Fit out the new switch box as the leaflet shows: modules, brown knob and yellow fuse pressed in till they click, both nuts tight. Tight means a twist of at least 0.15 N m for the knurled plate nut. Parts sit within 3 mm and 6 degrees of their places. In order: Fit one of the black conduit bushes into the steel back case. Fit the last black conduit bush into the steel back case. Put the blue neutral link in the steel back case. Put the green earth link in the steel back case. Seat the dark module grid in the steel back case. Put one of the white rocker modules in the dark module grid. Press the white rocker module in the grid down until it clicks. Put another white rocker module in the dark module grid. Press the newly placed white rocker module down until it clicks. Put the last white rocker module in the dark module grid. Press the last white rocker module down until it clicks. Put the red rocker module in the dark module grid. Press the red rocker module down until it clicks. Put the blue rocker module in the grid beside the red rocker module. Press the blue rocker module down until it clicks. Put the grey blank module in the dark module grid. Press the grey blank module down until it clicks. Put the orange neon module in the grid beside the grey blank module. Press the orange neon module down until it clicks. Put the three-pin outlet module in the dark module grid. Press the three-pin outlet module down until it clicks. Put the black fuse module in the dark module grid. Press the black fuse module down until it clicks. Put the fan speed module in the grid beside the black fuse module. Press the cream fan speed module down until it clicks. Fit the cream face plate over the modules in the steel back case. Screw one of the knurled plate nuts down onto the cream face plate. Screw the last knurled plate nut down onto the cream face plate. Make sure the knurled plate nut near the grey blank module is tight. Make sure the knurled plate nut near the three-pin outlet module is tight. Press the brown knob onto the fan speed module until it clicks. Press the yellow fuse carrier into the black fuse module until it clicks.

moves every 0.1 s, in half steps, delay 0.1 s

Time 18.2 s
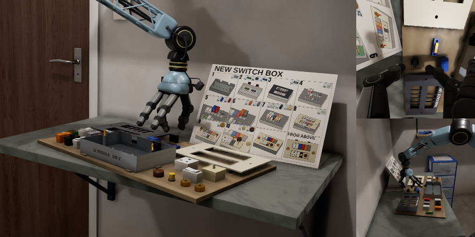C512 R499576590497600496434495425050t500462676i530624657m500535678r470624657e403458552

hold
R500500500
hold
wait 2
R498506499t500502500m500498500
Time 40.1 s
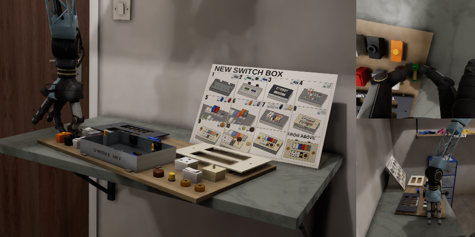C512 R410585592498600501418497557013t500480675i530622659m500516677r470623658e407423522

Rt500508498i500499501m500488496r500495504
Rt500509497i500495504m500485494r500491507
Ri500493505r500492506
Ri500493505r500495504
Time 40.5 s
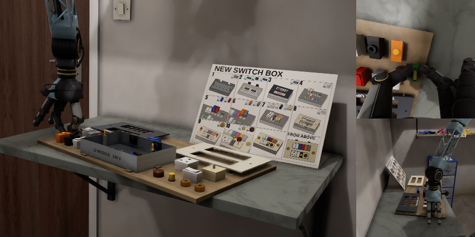C512 R410585592498600501418497557011t500481675i530616664m500515677r470613667e407423522

Ri500492505r500498501
R500494500i500492505
R502482499502498501500i500492505r500500499
R509462492502492501500t500509497i500492504r500502498
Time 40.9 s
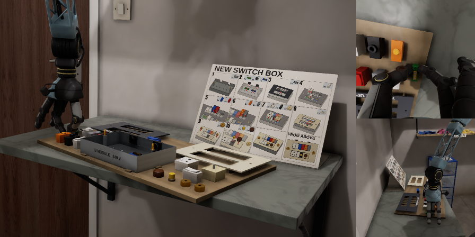C512 R410584592498600502418497557011t500481675i530607671m500515677r470605672e407423522

R518446482500486500500
R534432470500474500500i500495502r500505497
R549426460500462500500i500495502
R561432447500452500500
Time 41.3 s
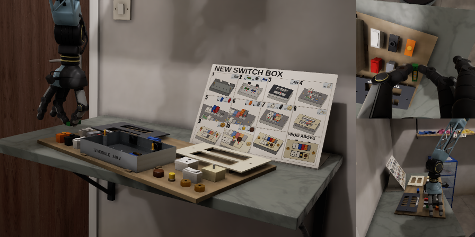C512 R415572588498600502411497545011t500481675i530599674m500515677r470604673e408417513

R568444439498446499500
R576464433498440501500
R581482428499436502500
R586496425499432502500
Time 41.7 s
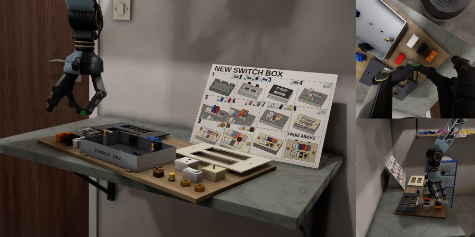C512 R430562575497600501400497505011t500481675i530596675m500515677r470608670e415413495

R585500425500432500500e554524414
R585506425500432500500e551530417
R585514425500434500500e548534422
R578520431501438498500e543536431
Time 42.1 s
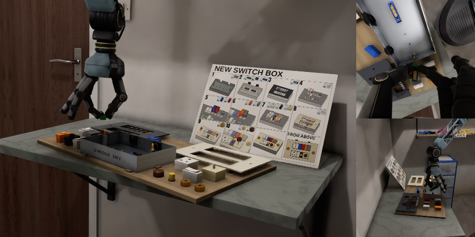C512 R448562559497600499410497456011t500481675i530596675m500515677r470608670e426417477

R570526439501444498500
R551536454499458498500
R534544470498472499500
R514548487
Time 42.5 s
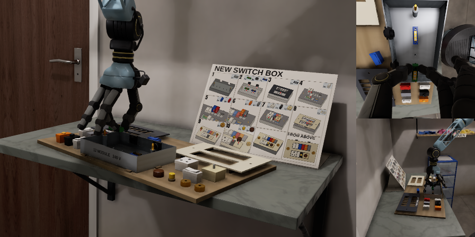C512 R461569547498600498432497427011t500481675i530596675m500515677r470608670e435425464

R504548495501496498500
R500538500501500498500
R499526502
R500512500
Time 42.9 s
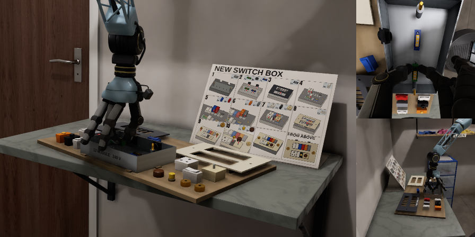C512 R462578546498600498434497425011t500481675i530596675m500515677r470608670e439431465

R500506500
hold
hold
hold
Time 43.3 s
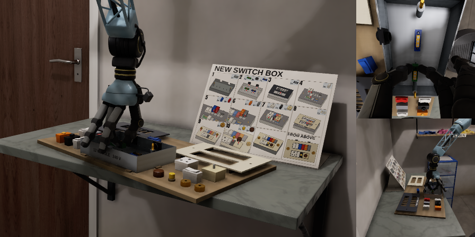C512 R462579546498600498434497425011t500481675i530596675m500515677r470608670e439432466

hold
R499502498
R499504496502500501500
R499506496
R499508496
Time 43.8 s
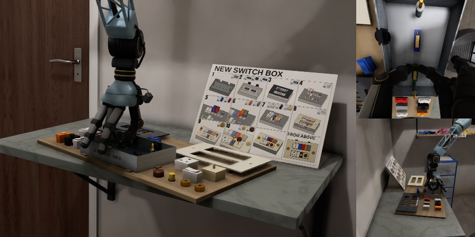C512 R462580546498600499434498425011t500481675i530596675m500515677r470608670e439432466

R499510498
R501510498
R501510498
R500512500
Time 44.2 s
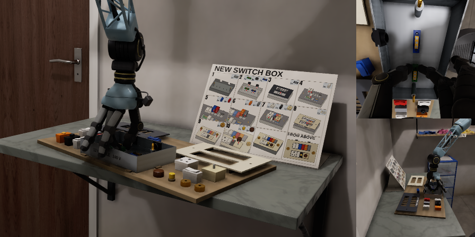C512 R462582545498600499434498425011t500481675i530596675m500515677r470608670e440433466

R500512500
R500510500
hold
R500502500
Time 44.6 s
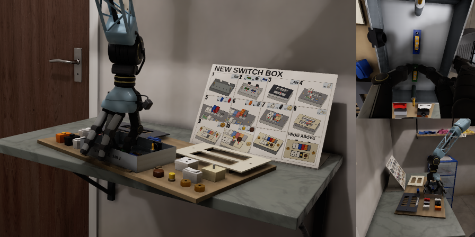C512 R462584546498600499434498425011t500481675i530596675m500515677r470608670e441434467

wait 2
Rt500507498i500499501m500490497
Rt500502499i500499500m500497499
Rt500499500i500500499m500501500
Ri500501500
Rt500499500i500501500
R500500500t500499500m500501500
R500496500t500496500m500503500
R500488500t500492500i500509495m500508500r500506496
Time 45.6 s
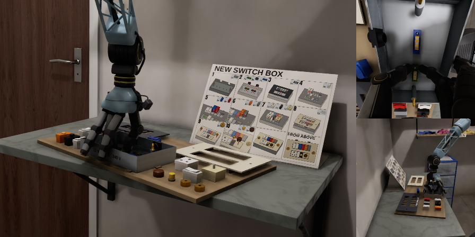C512 R462584545498600499434498425014t500480675i530596676m500517678r470608670e441434467

R500468500t500492500i500517491r500507495
R500450500t500495500i500517490
R500450500i500516489r500506496e485476479
R500462500i500513490r500505496
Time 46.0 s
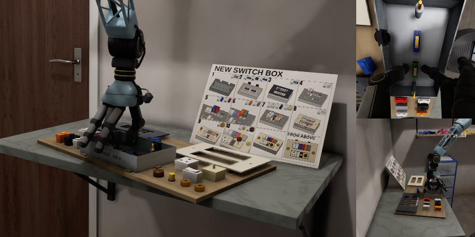C512 R462578546498600499434498425029t500472676i530610668m500524678r470613667e439431465

R500480500i500510492r500506495
Rr500509493
hold
hold
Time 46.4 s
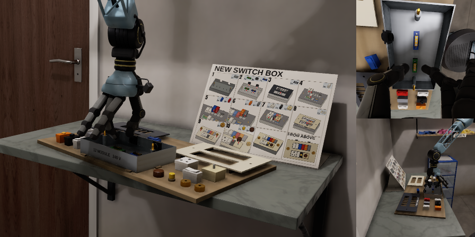C512 R462573545498600499434498425030t500472676i530623658m500525678r470620661e437428463

Rt500495502m500505502
Rt500472505i500499500m500529504r500500499
Rt500440499i500497502m500555500r500502497
Rt500428488i500496502m500569490r500501498
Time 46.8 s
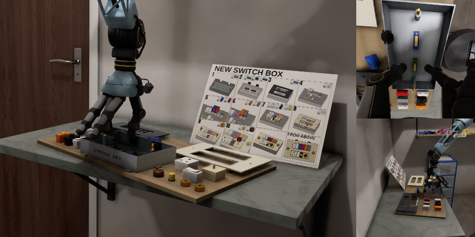C512 R462573545498600499434498425060t500458679i530623658m500542682r470622660e437428463

Rt500438480i500496501m500563480r500498499
Rt500458479r500498499
Rt500477485m500522487r500499499
Rt500488491r500501498
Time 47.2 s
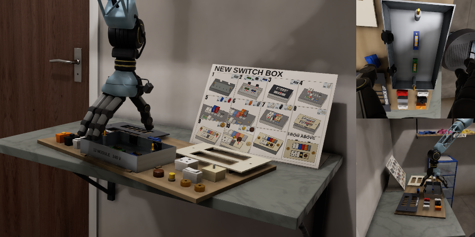C512 R462573545498600499434498425153t500389663i530616661m500612665r470617661e437428463

Rt500497497
Rt500497497
hold
R498496506t500504504i500496502m500496502r500496502
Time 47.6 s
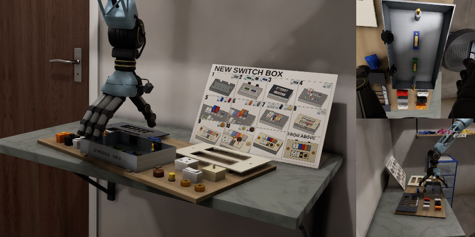C512 R462573545498600499434498425153t500382657i530616661m500618661r470618660e437428463

R498492514t500509508i500492505m500492504r500492504
R499488533t500512510i500490507m500490506r500490506
R499484560t500512509i500489508m500489507r500489507
R496484584501500498500t500511508i500489508m500489508r500489508
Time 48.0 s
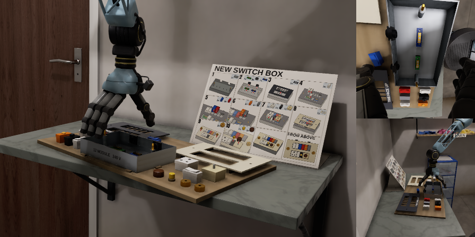C512 R462571550498600499434498425153t500390664i530608667m500610665r470610665e437429465

R496488601t500504503i500495504m500495504r500490507
R495494609t500503503i500496503m500496503r500497503
R498498614t500503502m500496503r500497502
R496502613i500497502m500498502r500501500e508544579
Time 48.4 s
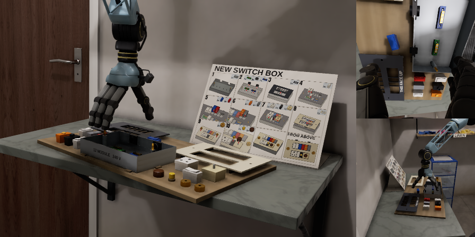C512 R461569571498600499434498425153t500396669i530600673m500602671r470601672e438433478

R497506612i500499501m500497502r500498502
R496516605r500498501
R497528601
R497534589501500496500
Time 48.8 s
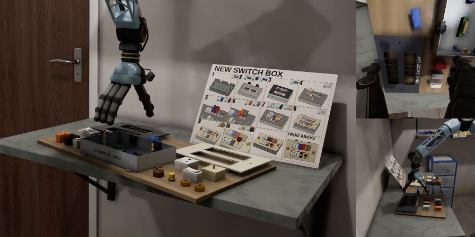C512 R460571594498600499434498425153t500399671i530599674m500599673r470599673e439443496

R499536568
R499530546
R499522525
R499514510
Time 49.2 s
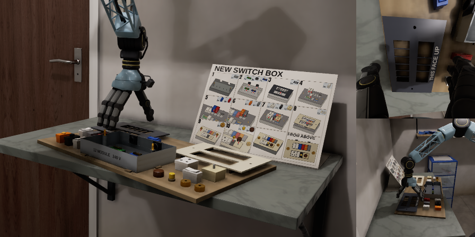C512 R460578608499600499434498425153t500399671i530599674m500598674r470598673e438453509

R500508500
R501504498
hold
R500500500
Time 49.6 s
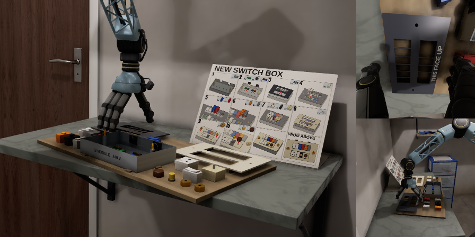C512 R460580608500600499434499425153t500399671i530599674m500598674r470598673e438454511

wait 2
R500506500t500502501i500494503m500496502r500499501
R502512501t500504502i500492504m500494503r500497502
R502520501
R500524500i500494502m500496503r500496503
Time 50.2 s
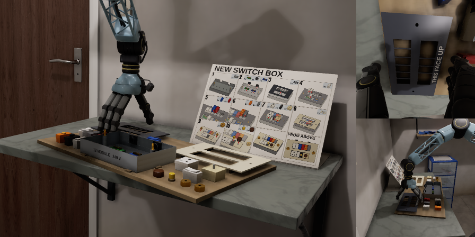C512 R460581608500600499434499425153t500401672i530593677m500595676r470597674e438455511

R498522499t500501501i500495501m500497502r500496502
R500516500t500501501i500495500m500496501r500495502
Rt500496498i500495500m500493501r500494502
R500502500i500495500m500495500r500497501
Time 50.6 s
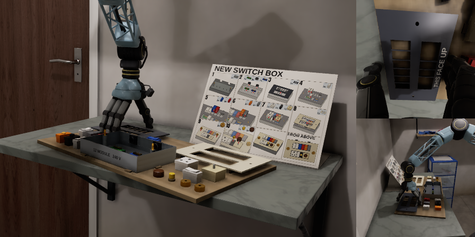C512 R460586608500600499434499425153t500402673i530586678m500590678r470591677e439457512

Ri500495500m500495500r500496501
Ri500496500m500496500r500494500
Ri500496500m500495500
Ri500495500m500495500r500495500
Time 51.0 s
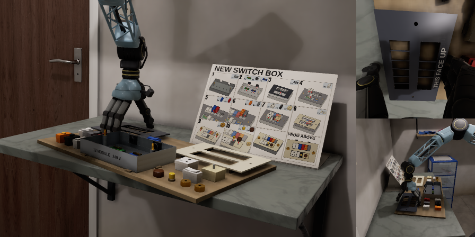C512 R460586608500600499434499425153t500399671i530580678m500583678r470585678e439457512

Rm500496500r500495500
Ri500496500m500496500r500495500
Ri500496500m500496500r500495500
Ri500496500m500496500r500495500
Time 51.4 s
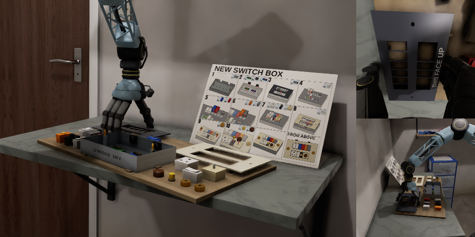C512 R460586608500600499434499425153t500398671i530575678m500577678r470578678e439457512

Ri500495500m500496500r500495500
Ri500495500m500496500r500495500
Ri500495500m500496500r500495500
Ri500495500m500496500r500495500
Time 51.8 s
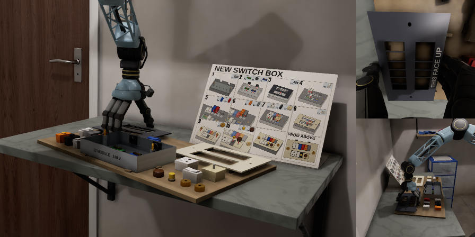C512 R460586608500600499434499425150t500398671i530570678m500572678r470572678e439457512

Ri500495500m500496500r500495500
Rt500513505i500514500m500510500r500512500
R500500500500498500500t500520507i500521500m500518500
Rt500518508i500522499m500521499r500522499
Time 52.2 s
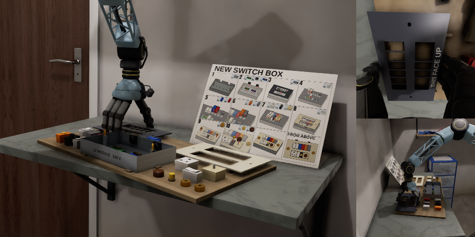C512 R460585608500600499434499425150t500403672i530575679m500575679r470576678e439457512

Rt500510505i500513498m500514498r500510500
Rt500498500i500508497m500509497r500512497
Rt500493497i500507496m500507496r500507496
R500498500t500490495e506506495
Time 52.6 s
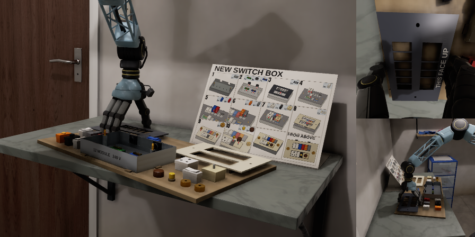C512 R460585608500600499435499424153t500412677i530594676m500594676r470594677e439457512

R500490500t500490495e504502493
R500482500t500491496e500494494
R500472500e495484494
R500468500
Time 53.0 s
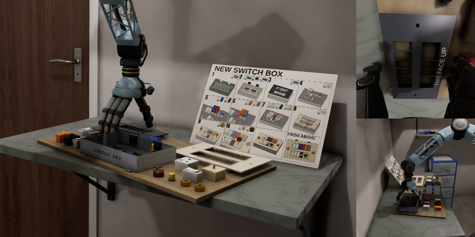C512 R460583608500600499435499424153t500401672i530599673m500598673r470598674e439457511

R500478500
R500492500
hold
hold
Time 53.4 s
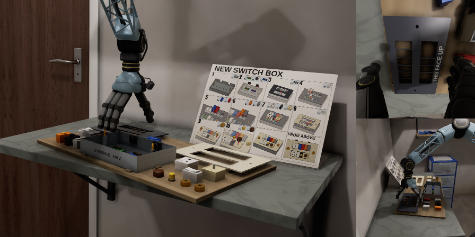C512 R460579608500600499435499424153t500399671i530599673m500599673r470598674e438455510

R500498500500502500500
R500496500
R499496502
R499500502
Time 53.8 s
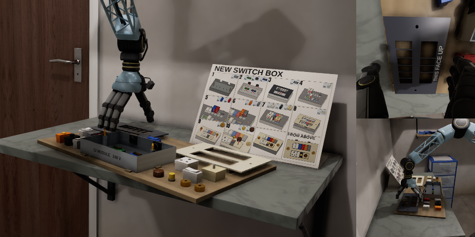C512 R460579608500600499434499425153t500399671i530599673m500599673r470598674e438454510

R499504502
R500506500
hold
hold
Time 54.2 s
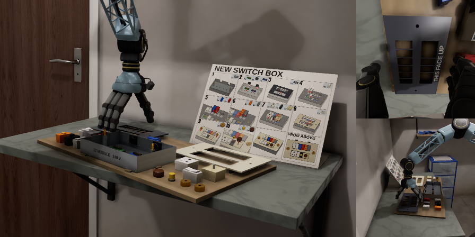C512 R460580609499600499434499425153t500399671i530599673m500599673r470598674e438455511

hold
R499496498
R497492497500498500500
R494492498500496500500
R492496498500494500500
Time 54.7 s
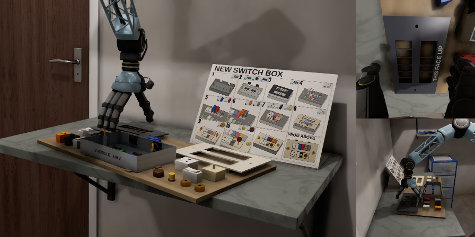C512 R460579608500600499435499424153t500399671i530599673m500599673r470598674e438454510

R494502498
R498506499
R498508499
hold
